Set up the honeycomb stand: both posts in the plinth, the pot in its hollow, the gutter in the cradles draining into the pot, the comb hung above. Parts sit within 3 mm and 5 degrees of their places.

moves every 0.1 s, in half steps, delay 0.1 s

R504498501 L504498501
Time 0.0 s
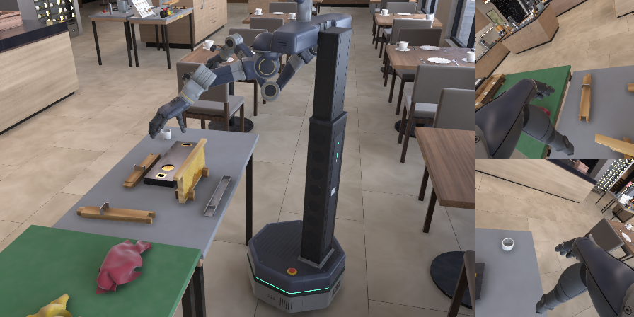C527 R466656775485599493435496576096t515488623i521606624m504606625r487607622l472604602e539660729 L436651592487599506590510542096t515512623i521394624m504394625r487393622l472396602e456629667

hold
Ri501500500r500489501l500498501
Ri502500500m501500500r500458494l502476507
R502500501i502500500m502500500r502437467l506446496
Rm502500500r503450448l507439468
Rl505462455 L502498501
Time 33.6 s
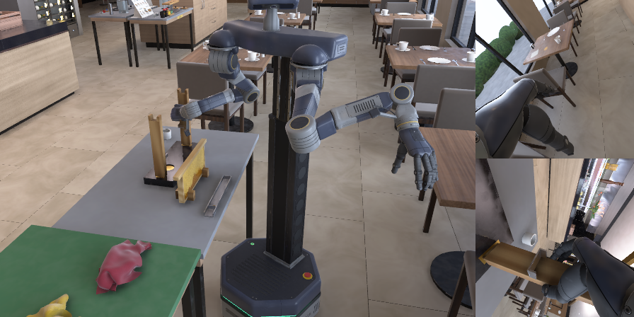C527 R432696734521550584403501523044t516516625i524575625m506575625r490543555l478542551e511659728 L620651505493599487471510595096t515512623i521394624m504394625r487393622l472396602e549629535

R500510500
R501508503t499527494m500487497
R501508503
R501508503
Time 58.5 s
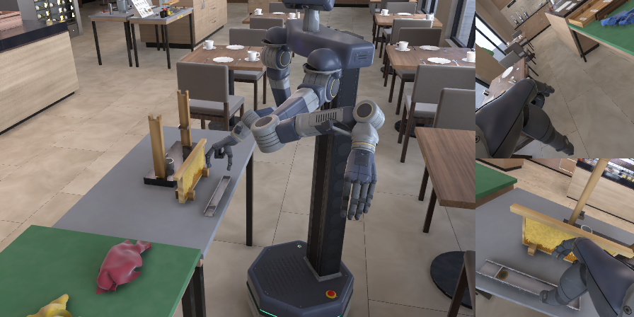C527 R479711631488594468404497527069t515505624i524589625m506589625r490540566l478538560e554682705 L569651474487599493523510597096t515512623i521394624m504394625r487393622l472396602e523629536

R497560469498494499500
R497538483
R499516494
hold
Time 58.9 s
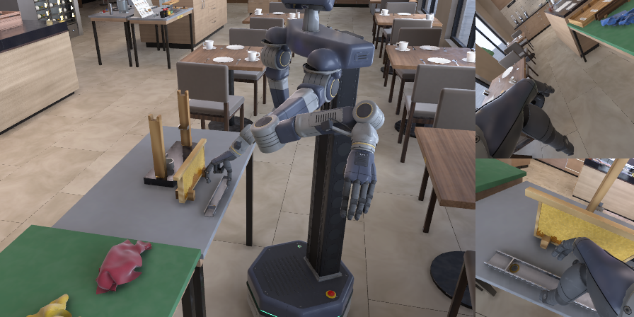C527 R478723624490594467403498523069t515505624i524589625m506589625r490540566l478538560e551682703 L569651474487599493523510597096t515512623i521394624m504394625r487393622l472396602e523629536

hold
R501510503t500504500i500496500m500496500
R501524503t500505500i500495500m500495500
R501536503499498502500t500505500i500495500m500495500
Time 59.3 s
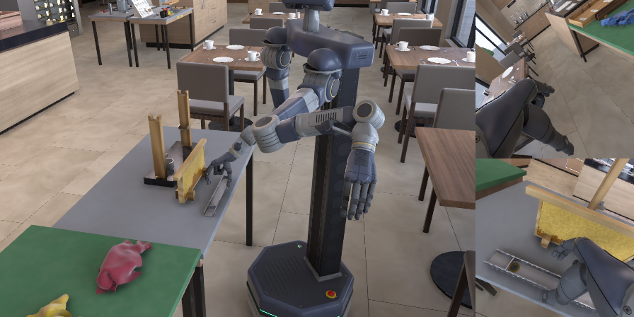C527 R478725624490594467403498523066t515506624i524587625m506587625r490540566l478538560e551682703 L569651474487599493523510597096t515512623i521394624m504394625r487393622l472396602e523629536

R501544503t500505500i500495500m500495500
R501540503t500501500i500499500m500499500
R501532503t500507500i500497500m500497500r500500499l501501499
R501522503t500502500i500499500m500499500l501501500
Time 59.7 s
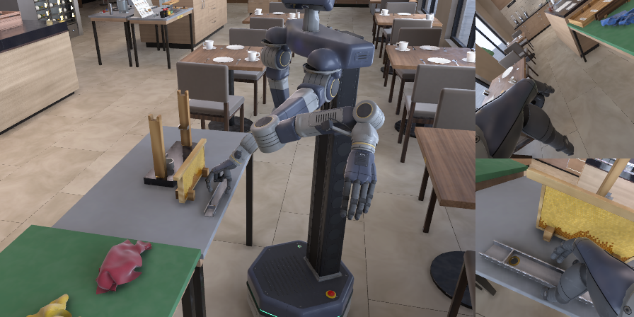C527 R478734625490594467402497522057t515511624i524582625m506583625r490540566l478538560e551682703 L569651474487599493523510597096t515512623i521394624m504394625r487393622l472396602e523629536

R501514503t500507500i500495500m500495500r500500498l500501499
Rt500499500i500499500m500499500r500500501l500500501
Ri500501500r500500501
R502500501i500502500m500502500
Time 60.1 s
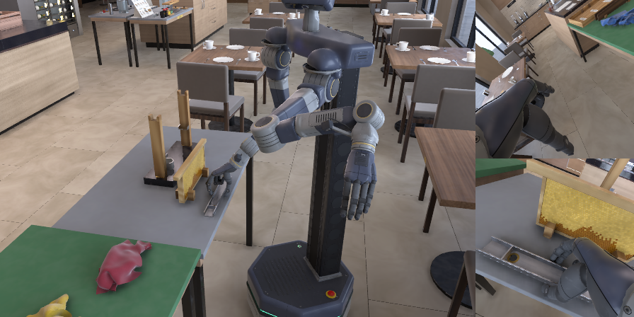C527 R478736625490594467403497522049t515515625i524579625m506580625r490540566l479539559e551682703 L569651474487599493523510597096t515512623i521394624m504394625r487393622l472396602e523629536

Rm500501500
Rt500504500i500496500m500496500
Rt500505500i500495500m500495500
Rt500505500i500495500m500495500
Rt500504500i500495500m500495500
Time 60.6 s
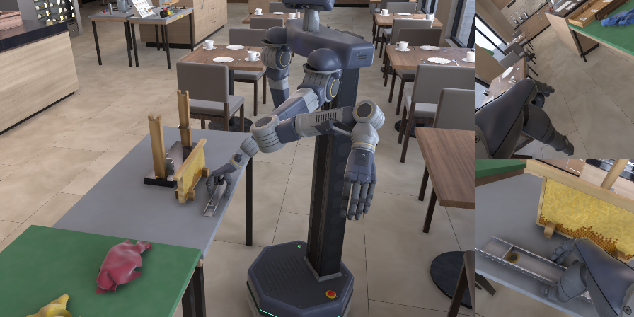C527 R478737625490594467403497522046t515516625i524578625m506577625r490540566l479539560e551682703 L569651474487599493523510597096t515512623i521394624m504394625r487393622l472396602e523629536

Rt500504500i500495500m500495500
Rt500504500i500495500m500495500
Rt500501500i500499500m500495500
Rt500504499i500498499m500498499r500500499l500500499
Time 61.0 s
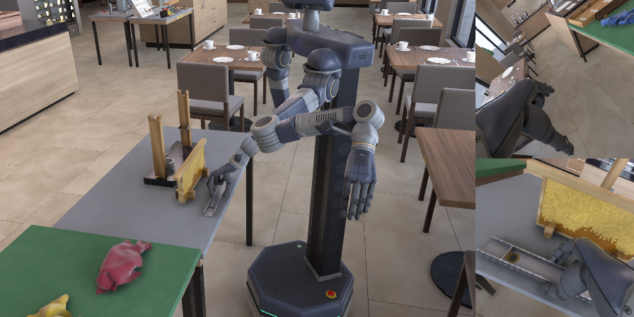C527 R478737625490594467403497522038t515519625i524572626m506572626r490540566l479539560e551682703 L569651474487599493523510597096t515512623i521394624m504394625r487393622l472396602e523629536

Rt500510498i499496499m500497499r500500497l500500497
Rt501515497i499493499m500495498
R501498503r500500497l501500497
R501490503i499492499m500493498r500500497l501501497
R501480503r500500497
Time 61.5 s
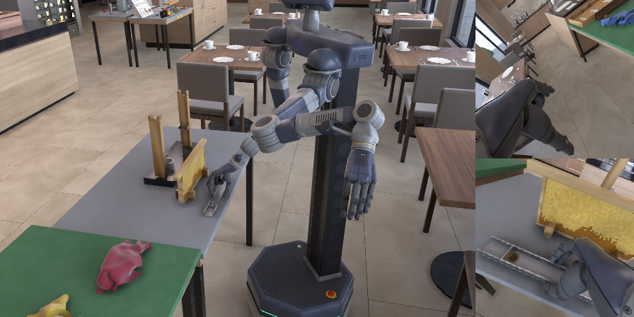C527 R478736625490594467402497522036t515521624i524572626m506572625r490540563l479539556e551682703 L569651474487599493523510597096t515512623i521394624m504394625r487393622l472396602e523629536

R502464501r500500497l500500498
R502454501t501514497r500500497l500500498
R501460503
R501474503r500501498l500501498
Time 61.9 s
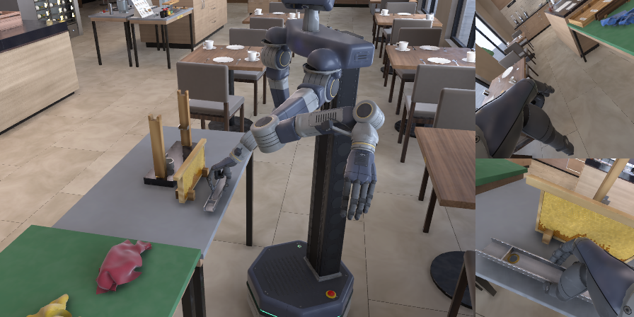C527 R478729625490594467403497522035t515521624i523571626m507572625r490540559l479540553e552682703 L569651474487599493523510597096t515512623i521394624m504394625r487393622l472396602e523629536

hold
hold
R502498501r500501499l500501499
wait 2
Rr499501499
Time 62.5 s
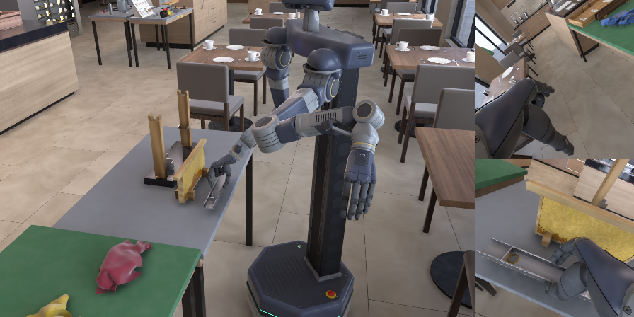C527 R478727625490594467403497522035t515521624i523571626m507572625r490541557l478542551e552682703 L569651474487599493523510597096t515512623i521394624m504394625r487393622l472396602e523629536

R499490504
R497478508502500501500
R495458516
R490432522501500503500
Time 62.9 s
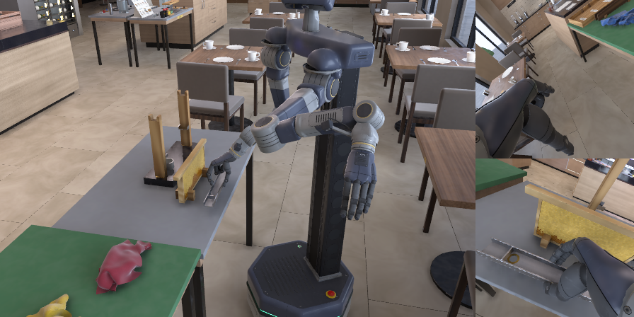C527 R478723625490594468402497522035t515521624i523571626m507572625r490542556l478542551e552682703 L569651474487599493523510597096t515512623i521394624m504394625r487393622l472396602e523629536

R487418530
R484412535501502503500
R481412540502502504500
R478416548502500504500
